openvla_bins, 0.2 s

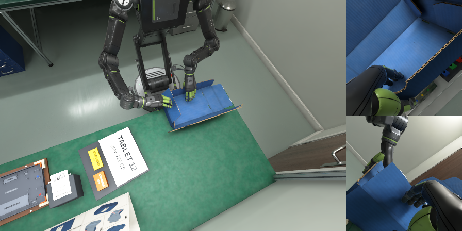R -58 -53 919, 43 41 80, 84 -50 -20, 57, tips 16 14 125, 21 84 126, 4 88 125, -12 90 121, -27 89 109. L 82 -162 1080, -13 30 94, -22 -94 27, 52, tips 24 -41 125, 21 -106 124, 5 -110 122, -12 -107 122, -28 -104 103. Base. Camera 1740, 10 -38 -92

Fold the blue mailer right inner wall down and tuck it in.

147 123 131 126 117 123 188 128 128 128 128 129 127 128 128 128 128 128 128 128 128 128 128 128 128 128 128 128 98 128 128 128 128 128 128 128 128 128 128 128 128 128 128 128 128 128 128
